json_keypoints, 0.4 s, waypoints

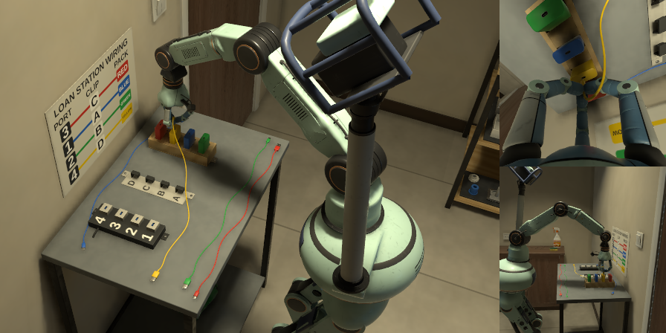R 569 -177 108, 0 1 -100, 85 52 0, 2, tips 0 -7 131, 8 6 133, -10 4 134. Base. Camera -127 1180 1435, 22 -67 -70, -93 -36 5
{"arm": {"points": [569.8, -178.4, 227.7, 559.8, -183.3, 107.7, 578.9, -171.7, 107.8], "thumb": [0.0, -7.2, 131.3], "index": [7.9, 5.6, 133.1], "middle": [-9.6, 4.4, 133.7]}, "base": [0.0, 0.0, 0.000]}

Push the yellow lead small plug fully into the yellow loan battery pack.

{"arm": {"points": [566.6, -182.4, 227.6, 557.8, -178.0, 107.6, 577.8, -179.5, 107.7], "thumb": [0.0, 1.4, 125.8], "index": [-6.0, -3.4, 121.5], "middle": [5.4, -2.6, 121.7]}, "base": [0.0, 0.1, 0.000]}
